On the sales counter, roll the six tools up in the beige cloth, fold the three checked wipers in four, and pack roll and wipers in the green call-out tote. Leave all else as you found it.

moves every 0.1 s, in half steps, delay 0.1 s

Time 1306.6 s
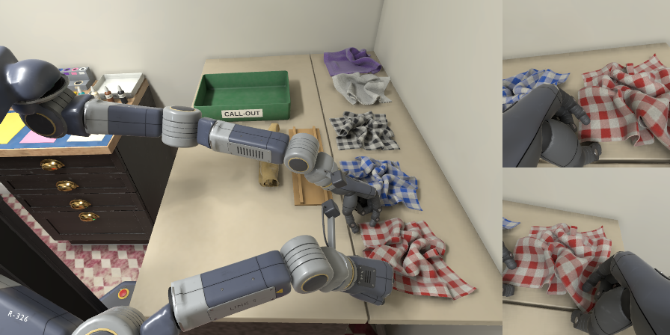C544 R549657328515589543596497473017t515524624i515569626m506543574r490540566l479539559e442617284 L556657357516588456405503470017t515476625i515431625m506457574r490460566l479461560e449612403

hold
hold
R496500502 L496500500
L496502500
R498502502 L496504498
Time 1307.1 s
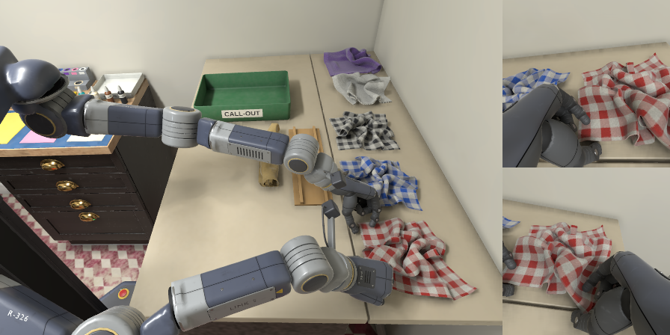C544 R549657328515589543596497473017t515524624i515569626m506543574r490540566l479539559e442617284 L556657357516588456405503470017t515476625i515431625m506457574r490460566l479461560e449612403

L496506498
hold
R498504502 Lt499501500
hold
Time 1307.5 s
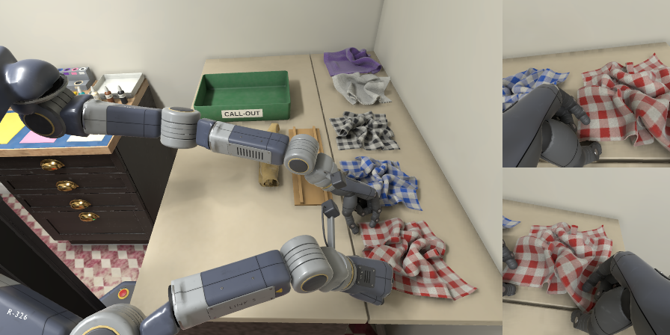C544 R549657328515589543596497473017t515525624i515569626m506543574r490540566l479539559e442617285 L556657357516588456405503470016t515475624i515431625m506457574r490460566l479461560e449612402

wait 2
Rt500504500i500494500 Lt499496500i500504500
Lt500496500
Rt500505500i500494500 L496506500
Rt499504500i500493500 Lt499495500i500504500
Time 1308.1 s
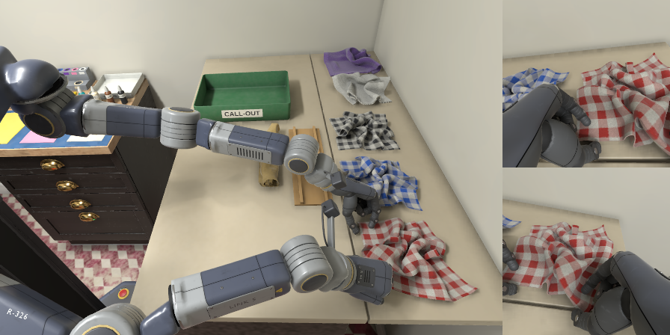C544 R549657328515589543596497473012t516527624i515565626m506543574r490540566l479539559e442617285 L556658356516588456405502470013t516473624i515434625m506457574r490460566l479461560e449612401

Rt499504500i501494500 Lt499496500i500504500
Rt499504500i501493500 Lt499495500i500504500
Rt499504500i501493500 Lt499495500i501504500
R498506500t499505500i501493500 Lt499495500i501504500
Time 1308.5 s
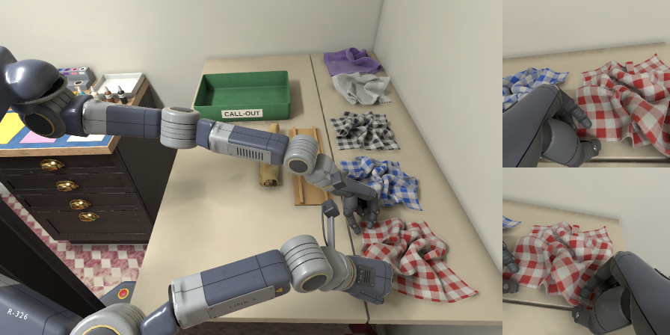C544 R549657328515589543596497473005t516531625i516558626m506543574r490540566l479539559e442617285 L556658356516588456405502470008t516470625i515438625m506457574r490460566l479461560e449612402

Rt499505500i501492499 Lt498495499i500504500
Rt499506500i501492498 Lt498494499i500504500
Rt499506499i501494498 Lt498494499i500504500
Rt498507500 Lt498496500i500505500
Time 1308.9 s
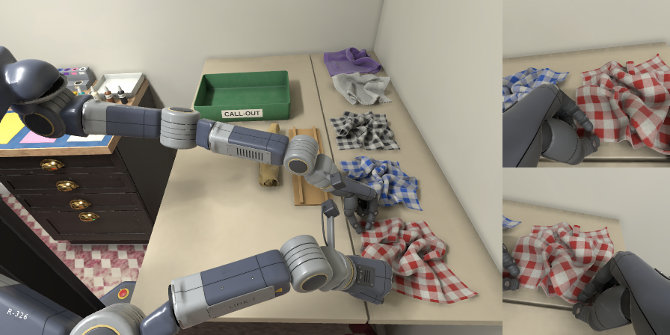C544 R549657328515589543596497473000t517534625i517551625m506543574r490540566l479539559e442617285 L556658356516588456405503470000t517465624i516443625m506457574r490460566l479461560e449612401

R498508500t498507499 Lt498496500i500505500
Rt498508499 L498506502t498496500i500505500
Rt498510499 L498508500t498495500i501505499
Rt500518494i502486495m500500499r500500499l500500499 L498508500500500500500t498495500i501506499
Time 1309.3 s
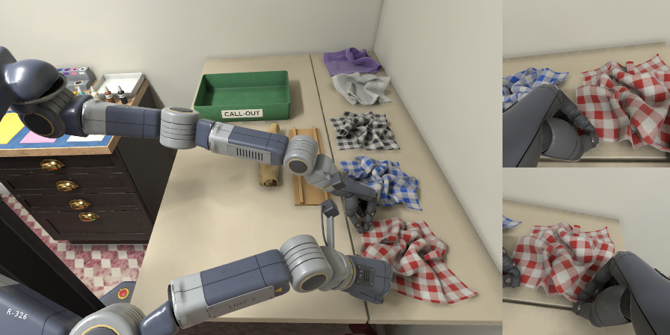C544 R549657329515589543596497473000t516537626i517552626m506543574r490540566l479539559e442617285 L556658356516588456405503470000t517461625i517449626m506457574r490460566l479461560e449612401

R500508498t502532485i505472486m500500497r500500497l500500497 Lt498494500
Rt504543475i508460475 Lt498493499
Rm500500497r500500497 Lt498492499i500502500
Rm500500497r500500497l501501498 Lt500482493i503515494m500500499r500500498l500500499
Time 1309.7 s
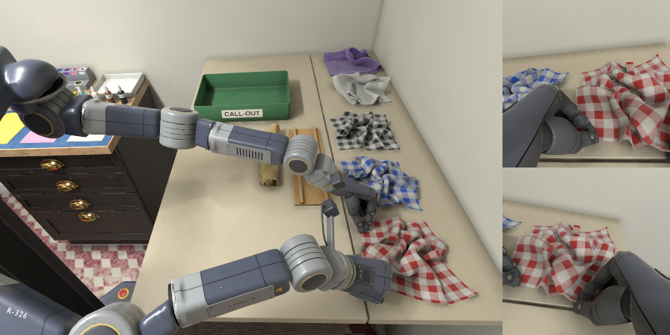C544 R549657329515589543596497473000t516537626i517550625m506543571r490540563l479539557e442617285 L556657356516588456404503470000t517460626i517448626m506457574r490460566l479461560e449612401

Rm500500497l501501498 Lt502469484i506529485m500500497r500500497l500500497
Rm500500497r500500497l501501498 L498508502t504456476i508540474
Rm500500497r500500497l500500498 Lt504455476i505538474m500500497r500500497l501500497
R498506498m500500497l500500498 Lm500500497r500500497l501499498
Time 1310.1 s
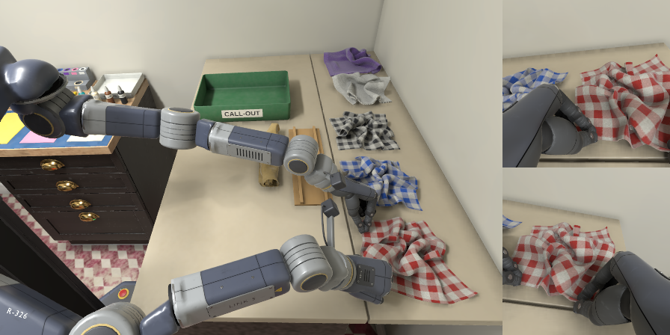C544 R549657329515589543596497473000t516537626i517551625m506544567r490540560l479540554e442617285 L556657356516588455404503471000t515458626i517450625m506457571r490460563l479461557e449612401

Rm500500497r500501497l500500498 Lm500500497r500500497l501499498
Rm500500497l500501498 Lt506456476m500500497r500500497l500500498
Rm500501498 Lm500500497r500500497l500500498
Rr500501499l500501499 Lt506456476m500500497l500500498
Rm500501499l500501499 Lm500500497r500499497l500499498
Rr499501499 Lm500500497l500499498
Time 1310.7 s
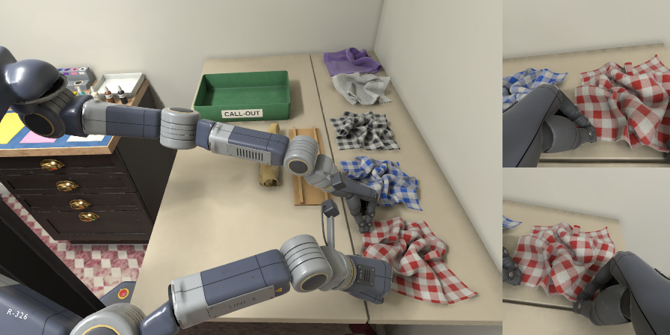C544 R549657329515589543596497473000t516537626i517551625m506545563r490542557l478542551e442617285 L556657356516588455404503471000t515457625i517450625m506457565r490460558l479459553e449612401

R498508498r499501499 Lm500499498
Rr499502499 Lr500499499l500499499
Lm500499499l500499499
Rr500501500 Lm500499499r499498499
Li509540473
hold
hold
R498506498 Lr500499500
hold
hold
R498508498
hold
hold
hold
hold
R498506498
hold
hold
R498508498
hold
hold
hold
hold
R498506498
Li509540473
hold
R498508498
hold
hold
hold
hold
R498506498
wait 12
L496506506
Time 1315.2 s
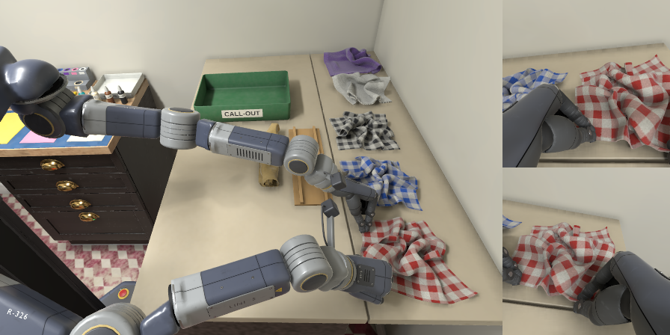C544 R549657329515589543596497473000t516537626i517551625m506545563r490543556l478542551e442617285 L556657356516588455404503471000t514457625i517449625m506455563r490457556l478458551e449612401

R498502498 L496504506
R496498496 L496500506
R496494494 L496496506
R496488496t504541479i507465479 L494490504
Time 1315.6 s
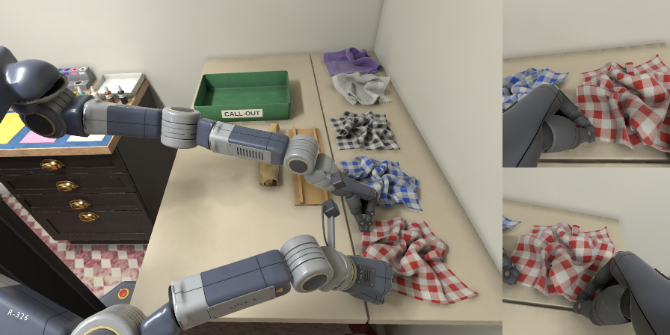C544 R549657328515589543596497473000t516537626i517551625m506545563r490543556l478542551e442617285 L556657356516588456405502470000t512456625i517449625m506455563r490457556l478458551e449612402

R494482496t502533485i505472485m500501499r500500499l500500499 L492486502
R494482496t501525490i504480491r500501499 L492484502
R494486496t501524491i503481492 L494484502i509539474
R494490498498500500500 L494488502
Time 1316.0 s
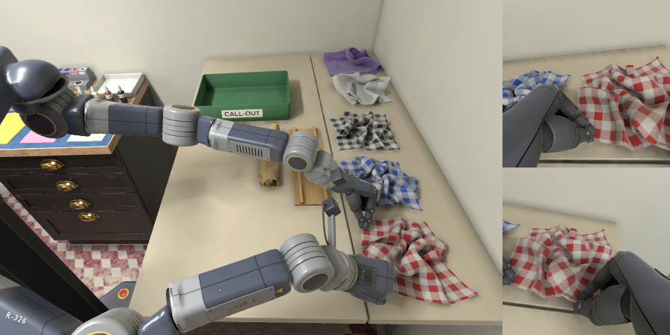C544 R549654327515589543596497473000t516537626i517551626m506546562r490544555l478542550e442616283 L556655357516588456405503470000t511455625i517450625m506455563r490457556l478458551e449611404

R496494500l501500501 Lt504502499i500499500m500501502r500501502l501501502
R496496500500500500500t501526490r500499500 Lt504503499m500502506r500502505l501502504
Rm500499501 L496498502t503502499i501498501m500502508r500502506l501502506
Lt502489495i503511496m500500501r500500501l500500501
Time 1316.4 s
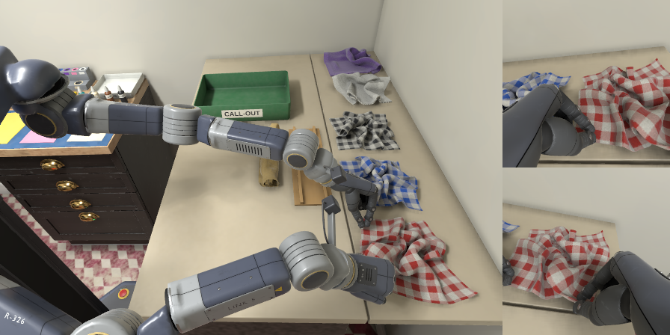C544 R549653327515590542596497473000t517536626i518551625m506546562r490543555l478542551e442616282 L555654357516588456405503470000t514460624i517447626m506457568r490459560l479460555e449611404

Lt501494498i501505499r500499497l500499498
Lt502482492i503518492m500499498r500499498l500499498
Lt501492497i500508497m500500497r500499497l500499498
Lt502496499i502503499m500500498l500500498
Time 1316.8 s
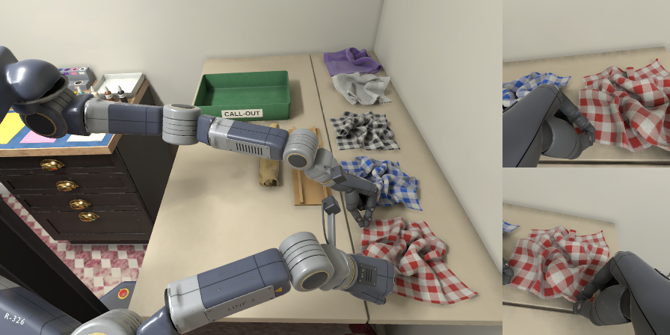C544 R549654327515590542596497473000t517536626i518551625m506545563r490543555l478542551e442616282 L556654357516588456405503470000t512458624i517450625m506456566r490458559l478459553e449611404

Lt502499500i501498501m500500501r500501501l501501501
Lt502496498i501502499m500500503r500501503
Ll501501503
hold
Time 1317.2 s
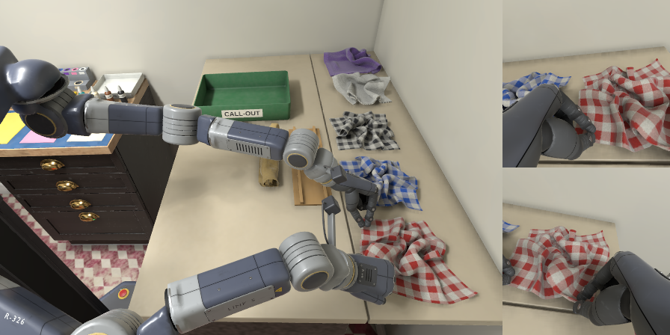C544 R549654327515590542596497473000t517537626i518551625m506545563r490543555l478542551e442616282 L556654357516588456405503470000t513458623i518448626m506456567r490459560l479460554e449611404

Lt501497499
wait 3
Lt501500500i500501500m500501501r500500501
Lt501510501i499491502m500501504r500500502l500500502
Ri503480491 Lt501519501i498481501m500500505r500500503l500502503
Lt501520500i498480500m500500505
Li498486499r500500502l500501502
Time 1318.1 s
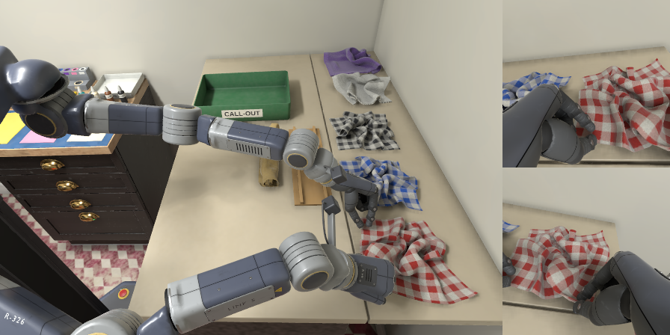C544 R549654327515590542596497473000t517537626i517551625m506545563r490543555l478542551e442616282 L556654357516588456405503470003t514466624i518441627m506457571r490459562l479460557e449611404

Rt501525491 Lt500506500m500500502r500500502
Lt500501500i499499499l500499501
Lr500501501l500499501
Ri504480491 Lr500501501
hold
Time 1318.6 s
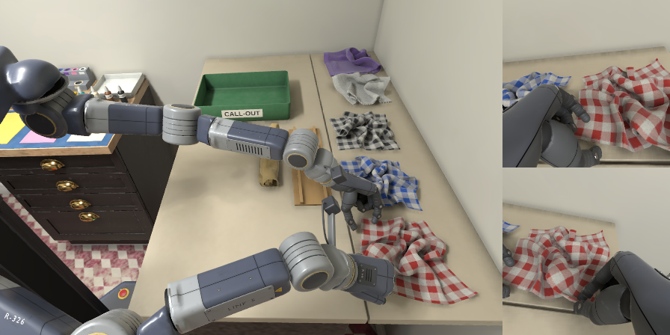C544 R549654327515590542596497473000t516537626i517551626m506545563r490543555l478542551e442616282 L556654357516588456405503470022t514479624i516428625m506456574r490459565l478461559e449611404

hold
Lt501499501i499501500
hold
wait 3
L494496500502496500500
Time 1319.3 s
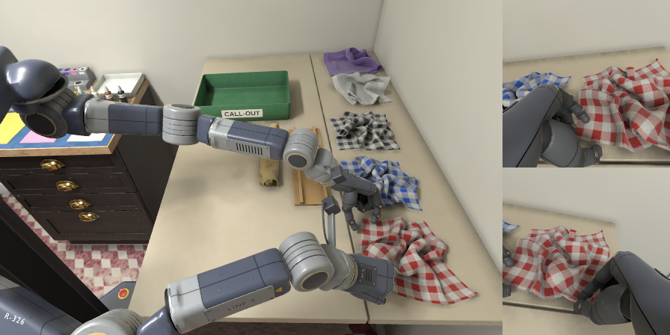C544 R549654327515590542596497473000t516538626i517552626m506545563r490543555l478542551e442616282 L556654357516588456405503470021t515478625i515428625m506456574r490460566l478461559e449611404

L494492500502494500500
L492488500500490500500
L490486504500488500500
L492484504500486502500
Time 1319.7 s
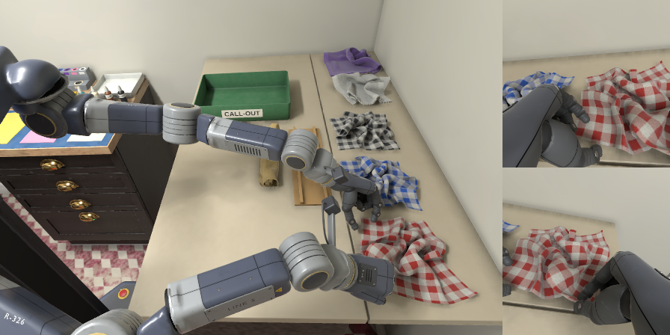C544 R549654327515590542596497473000t516538626i517552626m506545563r490543555l478542551e442616282 L555652357518589458406503465021t515478625i515428625m506456574r490460566l478461559e449610405

L492484502502486502500
L492488500502490500500
L494492502500494500500
L496494502
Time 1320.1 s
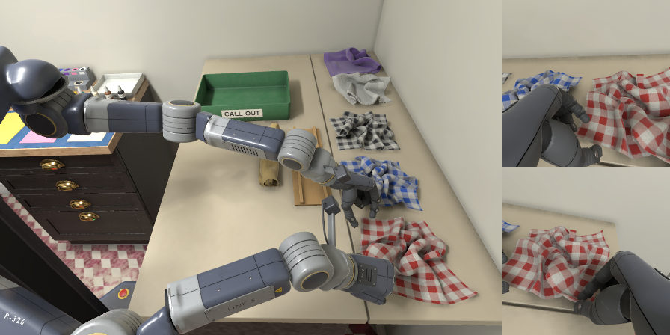C544 R549654327515590542596497473000t516538626i517552626m506545563r490543555l478542551e442616283 L554650357521589460410502456021t515478625i515428625m506456574r490460566l478461559e449609405

hold
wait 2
Lt500501500i500498501m500500501
Lt500508501i501490502m499499510
Lt500520501i503479501m498487533
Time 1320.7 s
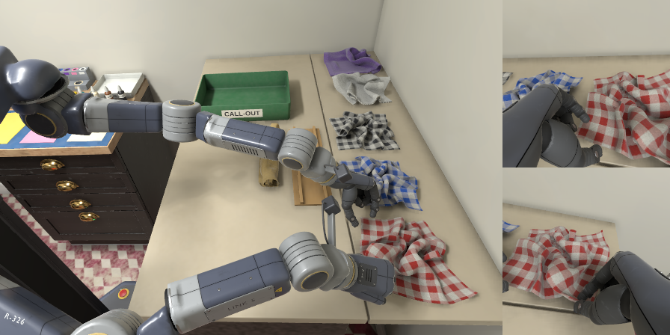C544 R549654327515590542596497473000t516538626i517552626m506545563r490543555l478542551e442616282 L554649357521589460410502456022t515478625i515427626m506457575r490460566l478461559e449609405

Lt500529499i506473499m498459547
Lt500527497m500446540
Lt500517497i506486497m502450519
Lm502474502
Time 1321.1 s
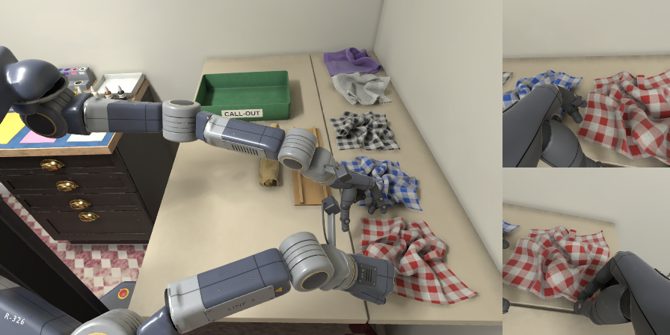C544 R549654327515590542596497473000t516538626i517552626m506545563r490543555l478542551e442616282 L554650357521589460410502456086t515508624i521399626m504414625r490460566l478461559e449609405

Lm501487499
hold
Lt500498501i500501501m500501501
Lt500485501i500513501m500513500
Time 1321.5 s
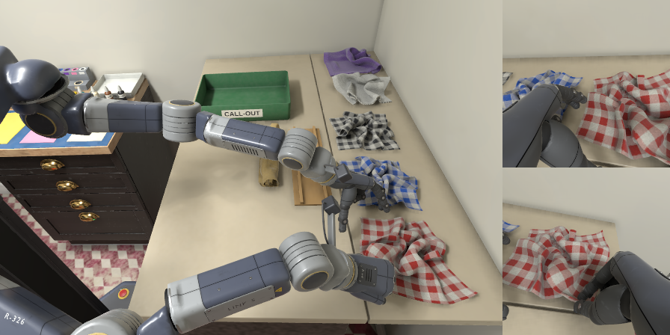C544 R549654327515590542596497473000t516538626i517552626m506545563r490543555l478542551e442616282 L554649357521589460410502456096t515512623i524395624m506394625r490460566l478461559e449609405

Lt500483501i500516501m500512500
Lm500511499
Lt500489500i500511500m500512500
Lt500486500i500512500m500512500
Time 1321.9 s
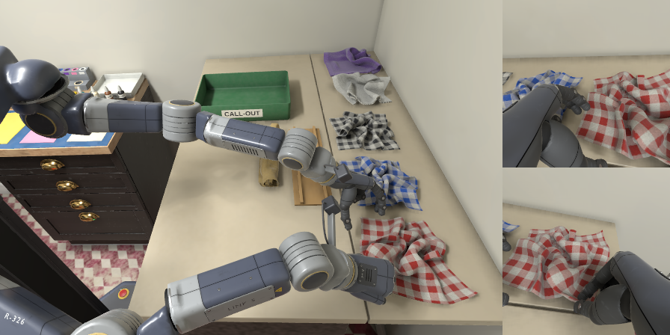C544 R549654327515590542596497473000t516538626i517552626m506545563r490543555l478542551e442616282 L554650357521589460410502456072t515495624i524410625m506408625r490460566l478461559e449609405

Lt500486500i500512500m500512500
Lt500495500i500506500m500508500
Lt501491499i500504499m500505499r500500499l501500499
Lt500499500i500503500m500503500r500500501l501500500
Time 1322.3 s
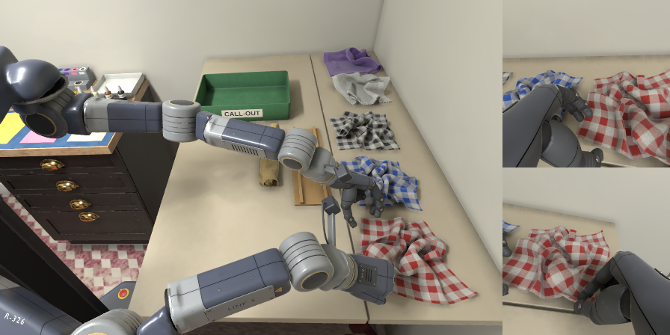C544 R549654327515590542596497473000t516538626i517552626m506545563r490543555l478542551e442616282 L554650357521589460410502456046t515483624i523422625m506421625r490460566l478461559e449609405

Lt500498500i500502500
Lt501485497i499509499m500509498r500500499l500500499
Lt500501500i500501500m500503500r499500500l500500501
Lt501491498i500505499m500505499r500500499l500500499
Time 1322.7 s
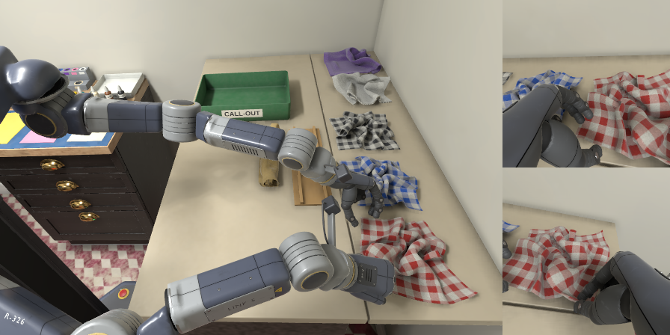C544 R549654327515590542596497473000t516538626i517552626m506545563r490543555l478542551e442616282 L554650357521589460410502456031t515474623i523428625m506427624r490460566l479461559e449609405

Lt499508502i501496501m500497502r500500501l500500501
hold
hold
Lt500503500
